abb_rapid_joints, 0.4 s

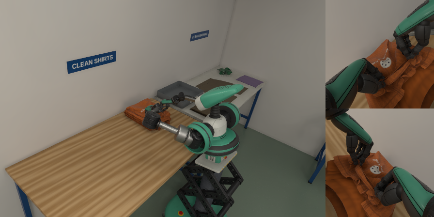R joints 68 50 -54 104 60 -53 22, 610 -118 899, 17 21 -96, 86 45 25, 0, tips 16 38 122, 21 46 124, 6 47 125, -13 47 122, -28 49 109. L joints 119 32 -116 100 54 -38 75, 617 3 900, 18 -18 -97, -92 33 -23, 0, tips 16 -38 125, 22 -52 126, 3 -52 126, -12 -47 121, -27 -49 109. Torso joints 181. Base. Camera -441 1274 1964, 51 -69 -51, -75 -65 11
T_ROB_R: MoveAbsJ [68.1,50.0,-54.0,104.5,59.9,-52.7,22.2], vmax, fine, tool0;
T_ROB_R: g_MoveTo 0.0;
T_ROB_R: Set_thumb [15.7,38.4,122.3];
T_ROB_R: Set_index [21.2,45.6,124.0];
T_ROB_R: Set_middle [5.6,46.9,125.5];
T_ROB_R: Set_ring [-12.9,47.1,121.6];
T_ROB_R: Set_little [-27.9,49.2,109.4];
T_ROB_L: MoveAbsJ [119.3,31.9,-115.8,99.9,53.6,-37.8,75.2], vmax, fine, tool0;
T_ROB_L: g_MoveTo 0.0;
T_ROB_L: Set_thumb [15.8,-38.3,125.3];
T_ROB_L: Set_index [22.4,-52.4,126.3];
T_ROB_L: Set_middle [3.4,-51.9,125.6];
T_ROB_L: Set_ring [-12.4,-47.2,121.2];
T_ROB_L: Set_little [-27.2,-49.3,109.3];
Set_torso [181.0];
Set_base [0.0,0.0,0.0];

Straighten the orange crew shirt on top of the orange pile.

T_ROB_R: MoveAbsJ [68.0,50.3,-53.9,105.0,59.8,-52.7,22.4], vmax, fine, tool0;
T_ROB_R: Set_thumb [16.7,41.4,121.3];
T_ROB_R: Set_index [21.2,52.6,126.0];
T_ROB_R: Set_middle [3.6,56.9,126.5];
T_ROB_R: Set_ring [-13.9,60.0,123.6];
T_ROB_R: Set_little [-31.9,61.2,112.4];
T_ROB_L: MoveAbsJ [119.4,32.2,-115.8,100.5,53.4,-38.0,75.4], vmax, fine, tool0;
T_ROB_L: g_MoveTo 0.6;
T_ROB_L: Set_thumb [16.8,-49.3,120.3];
T_ROB_L: Set_index [21.4,-51.4,125.3];
T_ROB_L: Set_middle [3.4,-59.9,125.6];
T_ROB_L: Set_ring [-14.4,-63.2,124.2];
T_ROB_L: Set_little [-31.2,-62.3,112.3];
